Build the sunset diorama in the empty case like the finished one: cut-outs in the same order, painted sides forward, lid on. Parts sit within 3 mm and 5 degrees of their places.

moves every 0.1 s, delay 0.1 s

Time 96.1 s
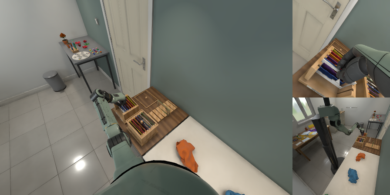C548 R447685402509599506574490566000t519547648i531565649m508564650r486551568e466638302 E517547

hold
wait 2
Rt500509497i499496498m500496498
Rt500503499i500499499m500499499
Rt500499500i500501500m500501500
hold
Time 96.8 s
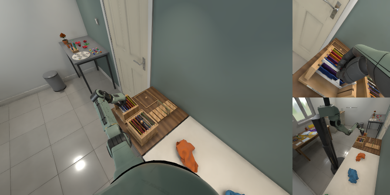C548 R447685402509599506574490566000t519546648i531565649m508564650r486551568e466639302 E517547

Rt500499500i500501500m500501500
Ri500501500
Rt500497500i500503500m500503500
R500500500i500503500
Ri500503500m500504500r500499502
Rm500504500r500499506
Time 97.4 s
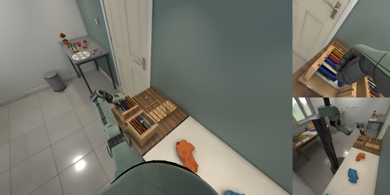C548 R447685402509599506574490566005t519543648i531568649m508567650r486551568e466639302 E517547

R500499500t500499500r500497508
R500495500i500501501r500498508
R500489500
R501481500r500500503
R503475500r500500502
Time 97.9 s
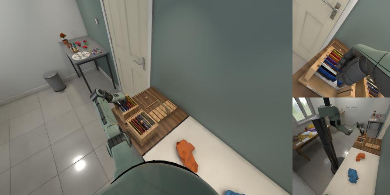C548 R447683402508599506574490566011t519541648i531571650m508572650r487548578e466639302 E517547

R514477501499500499500
R527483502497501497500
R542490504496501495500
R554495506495501494500
R564500505494501493500
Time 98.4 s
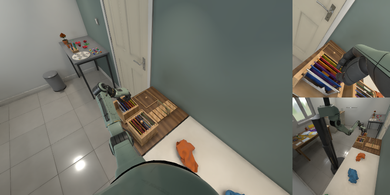C548 R458672403513599502574489566011t519541648i531571650m508572650r487548580e470639304 E517547

R569502506494501493500
R571506506494501493500
R571509506494501492500
R570512506494500492500
R568513506495500493500
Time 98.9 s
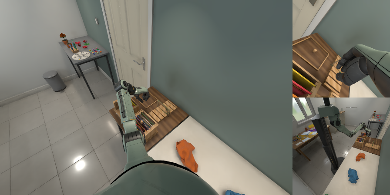C548 R492674406524597492574488566011t519541648i531571650m508572650r487548580e484641307 E517547

R562514505496501495500
R554514505497501496500
R543514504499500497500
R531513503500500498500
R520510501500500498500
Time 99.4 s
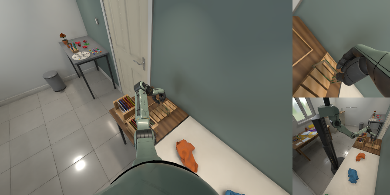C548 R529682408533593482574486566011t519541648i531571650m508572650r487548580e496640309 E517547

R512506501
hold
R501501500
hold
hold
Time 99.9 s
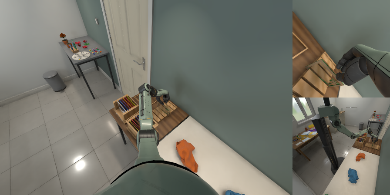C548 R535685409535592482573485566011t519541648i531571650m508572650r487548580e499641310 E517547

R499505500
R500511500
R500515500
R500516500
R500512500
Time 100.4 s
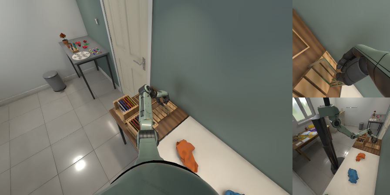C548 R535688409535592482573485566011t519541648i531571650m508572650r487548580e499641309 E517547

R500507500
R500503500
hold
hold
Ri500497500m500498500
Rt500504501i500494500m500495500
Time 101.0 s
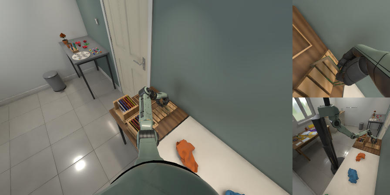C548 R535693409535592482573485566011t519541648i531571650m508572650r487548580e499641309 E517547

Ri500494500m500495500
Rt500505500i500493499m500495500
R500499500t500506500m500495500
R500495500t500504499i500498499m500499499
R500489500t501509497i499496498m500498498r500500498
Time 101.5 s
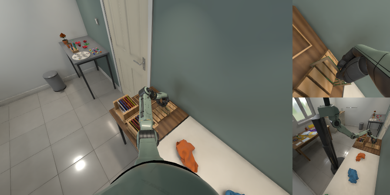C548 R535693409535592482573485566000t519545649i531564650m508565650r487548580e499641309 E517547

R500478500t501513495i498494498m499496497r500500496
R500468500i498493497m499495497
R500462500t501512496i498492498m499494498r500500496
R500462500t502512496m500494498r500500497
R498468502500501502500r500500497
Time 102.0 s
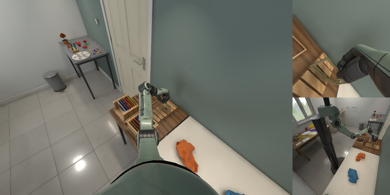C548 R535679409535592483573485566000t519547649i531564650m508565649r487548575e499640310 E517547

R493474505500502504500t502513496r500501497
R482477508501504505500
R470479509502504506500r500501497
R464483508502500505500
R464487505501494504500r500501497
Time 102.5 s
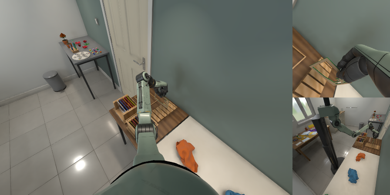C548 R529666411528595483577489563000t519546649i531563650m508565650r487549571e496634316 E517547

R463491502502484503500
R464493501503474501500
R464495500504466500500r500502499
R464495499504461499500
R466496497505458498500
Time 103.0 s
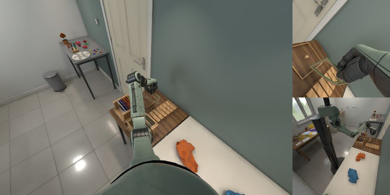C548 R507660414527596497550489586000t519546649i531563650m508565650r487551567e492641309 E517547

R469498497505458498500
R473499497505460497500
R476499497505461497500
R477499496505462498500
R478500496505463498500
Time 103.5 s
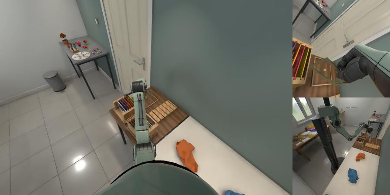C548 R489658414524594526475480595000t519546649i531563650m509565650r486552567e496650296 E517547

R479500496505463497500
R480500496504463497500
R479500496504463497500
R479500496504462497500
R478501495504460497500
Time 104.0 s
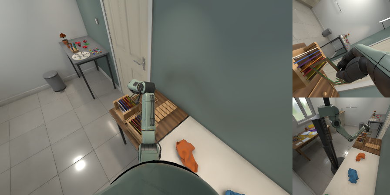C548 R476657412505589544419477554000t519546649i531563650m509565650r486552567e501650297 E517547

R477500495504459497500
R476501494504458497500
R474501492503458496500
R473501490502460496500
R473500489502464496500
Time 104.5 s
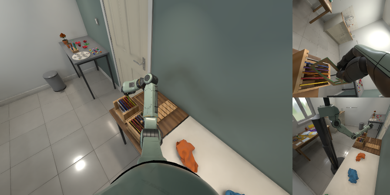C548 R461658408476586544404483479000t519546649i531563650m509565650r486552567e503638313 E517547

R473501486501469496500
R475501484499478496500
R479501483498487496500
R486501487499494497500
R492501492
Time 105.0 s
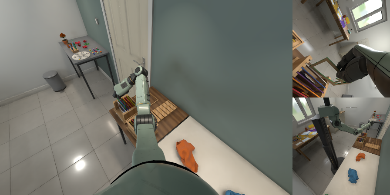C548 R447659400464588529424490435000t519546649i531563650m509565650r486552567e495626323 E517547

R497500495499499500500
R499500498
hold
hold
hold
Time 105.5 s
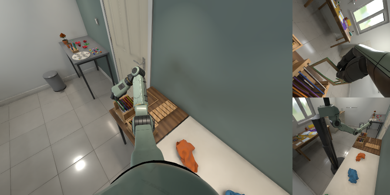C548 R444659397464589528426491434000t519546649i531563650m509565650r486552567e493627322 E517547

hold
R501500499498503500500
R501501498497505500500
R500503498497504500500
R500504499
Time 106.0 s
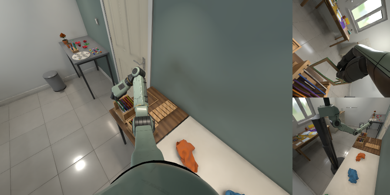C548 R445659397465590527423489438000t519546649i531563650m509565650r486552567e494628321 E517547

R500505500
R500506500t503513496i498493497m499495498
R500506500
R500506500
hold
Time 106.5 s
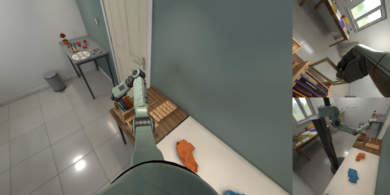C548 R445662397465590526422488438000t519546649i530563650m508565650r486552567e494629321 E517547

hold
hold
hold
hold
R502502497501501501500
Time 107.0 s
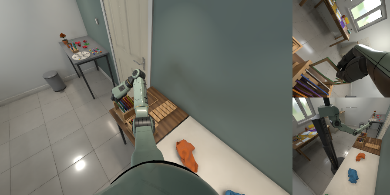C548 R445663397465590526422488438000t519546649i530563650m508565650r486552567e494629321 E517547

R503503496502501502500
R502505497
R500506500499500500500
R499508502498500499500
R498507502
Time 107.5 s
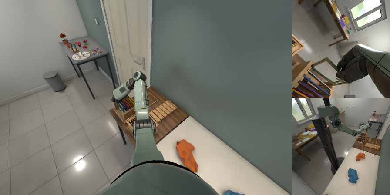C548 R445666396464589527422487439000t519546649i530563650m508565650r486552567e495631319 E517547

R499504501499500499500
hold
hold
hold
R498505502498500498500
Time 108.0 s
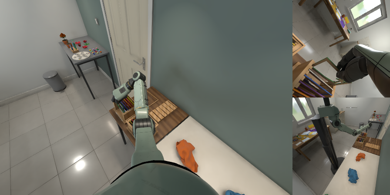C548 R445667397465590526422487439000t519546649i530563650m508565650r486552567e494630320 E517547

R497511504495500496500
R497515504495500496500
R498518503497500497500
R499523501498500498500
R499524500
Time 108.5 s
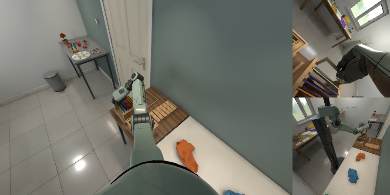C548 R444674398470593520421488440000t519546649i530563650m508565650r486552567e492625323 E517547

R500520500
R500515500
R500510500
R500506500
hold
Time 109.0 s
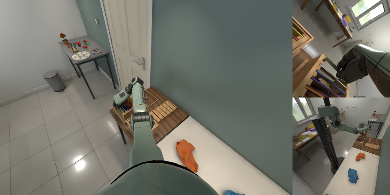C548 R444684398470594519421488440000t519546649i530563650m508565650r486552567e492624325 E517547

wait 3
Rt501507498i499497499m500498499
Rt501500500i500499500m500499500
Rt500499500i500501500m500501500
hold
Rt500500499i500501500m500501500
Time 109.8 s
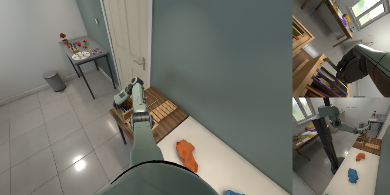C548 R444684398470594520421488440001t519544649i530564650m508566650r486552567e492623325 E517547

Rt500499500i500501500m500502500
Rt500495500i500505500m500505500r500500501
Ri500507500m500505500r500498505
Rt500497500i500506500r500498506
Rt501498500r500499506
R501501500t501498500r500499506
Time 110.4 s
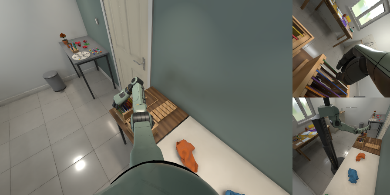C548 R444684398470593520421488440010t519542649i530571650m508571650r487550571e492623325 E517547

Rr500499506
R501498500r500498504
R500493500t501497501r500499502
R500483500
R500473500t500501500r500500501
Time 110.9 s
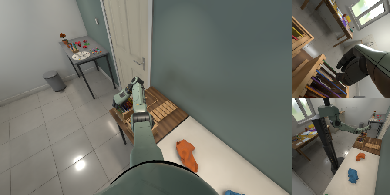C548 R444683398471594520421488440012t520540649i530572650m508571650r487548579e492624324 E517547

R505464506
R512459516
R518461524499501500500
R522470528499503500500
R523478530499509499500
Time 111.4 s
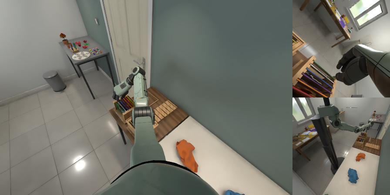C548 R448664404471594520421488440012t520541649i530572650m508571650r487548580e494616330 E517547

R524482531498520498500
R524485531497530497500
R523489530497536496500
R522492528496540497500
R521494526495541498500
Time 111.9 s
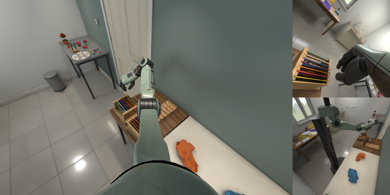C548 R461655420482595524405489472012t520541649i530572650m508571650r487548580e501610334 E517547

R520495525495541499500
R519496523496541499500
R518498521496540500500
R517499520496539501500
R517499520496538501500
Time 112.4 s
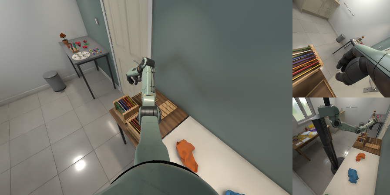C548 R474652435503598518416493553012t520541649i530572650m508571650r487548580e501618329 E517547

R517501518496537502500
R518501517497537502500
R519502516498537503500
R519502514498536503500
R519504512498534503500
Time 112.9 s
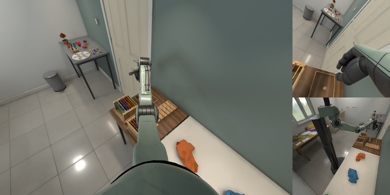C548 R484653444506600505471497596012t520541649i530572650m508571650r487548580e498616330 E517547

R519506511499532503500
R519507508500528503500
R518508504500522502500
R516508501500515501500
R511507498501508500500
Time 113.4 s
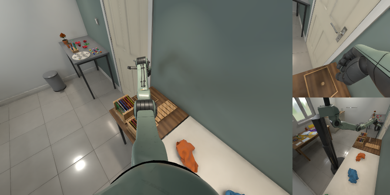C548 R494655449501600500522500597012t520541649i530572650m508571650r487548580e496610333 E517547

R506505498501503500500
hold
R500500500
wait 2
R500501500
R500506500e500506500
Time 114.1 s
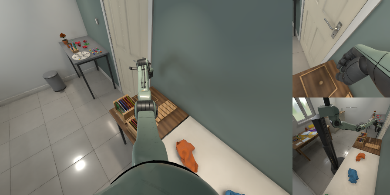C548 R498658448500600500533500594012t520541649i530572650m508571650r487548580e497611333 E517547

R500513500e500513500
R500519500e500518500
R500523500e500520500
R500524500e500521500
R500521500e500521500
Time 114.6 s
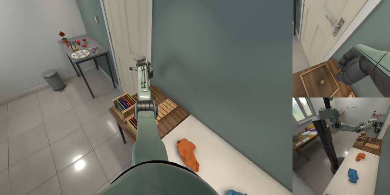C548 R498659448500600500533500594012t520541649i530572650m508571650r487548580e497611333 E517547

R500520500e500521500
R500521499e500521500
R500519499e500519500
R500517500e500517501
R500516500e500517501
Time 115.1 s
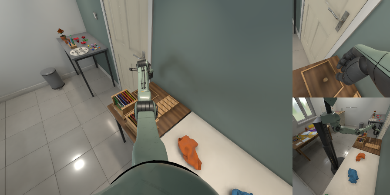C548 R498660448500600500533500594012t520541649i530572650m508571650r487548580e497612332 E517547

R500518500e500518500
R500518500e500518500
R500518500e500518500
R500517500e500518501
R500517500e500518501
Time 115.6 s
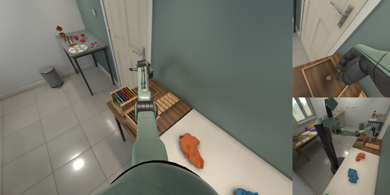C548 R498660448500600500533500594012t520541649i530572650m508571650r487548580e497611333 E517547

R500518500e500519500
R500518500e500519500
R500515500e500518501
R500509500e500515501
hold
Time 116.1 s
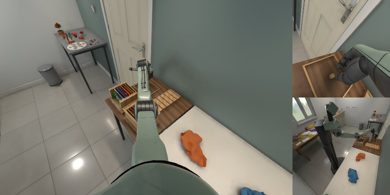C548 R498659448500600500533500594012t520541649i530572650m508571650r487548580e497611333 E517547

hold
hold
R500502499
hold
Rt500498500i500502500m500502500
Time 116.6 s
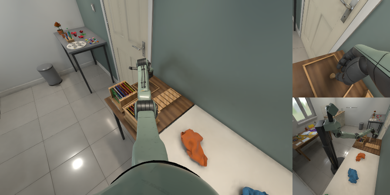C548 R498658448500600500533500594012t520541649i530572650m508571650r487548580e497611333 E517547

R500503500t500495500i500505500m500505500
R500507500t500492500i500508500m500508500
R500509501t500493500i500507500m500507500
R500509501
R500508500
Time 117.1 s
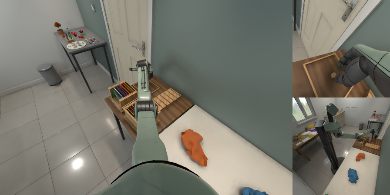C548 R498660448500600500533500594024t520535649i530578650m508578650r487548580e497611333 E517547

R500509500499500500500
R500509500
R500508500
R500509499
R500508500
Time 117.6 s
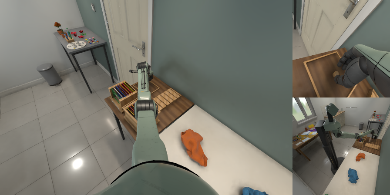C548 R498665449500600499533501594030t520532649i530581650m508581650r487548580e497611333 E517547

R500510500
R500511500
R500510500
R501508500
R501504500
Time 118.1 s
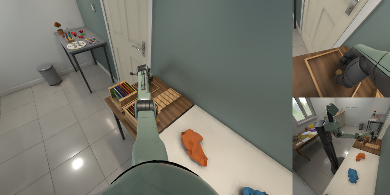C548 R498671448500600499533501594030t520532649i530581650m508581650r487548580e497611333 E517547

R500502499
hold
hold
R500500500t500501500i500498500m500499500
Rt500505500i500495500m500495500
Rt500506500i500494500m500494500
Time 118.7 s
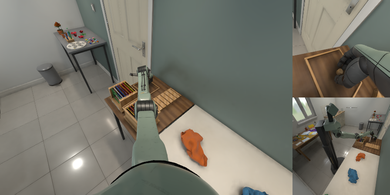C548 R498672448500600499533501594029t520532649i530580650m508580650r487548580e497611333 E517547

Ri500494500m500494500
Rt500504500i500494500m500494500
Rt500504500i500494500m500494500
Rt500504500i500493500m500494500
Rt500499500m500499499
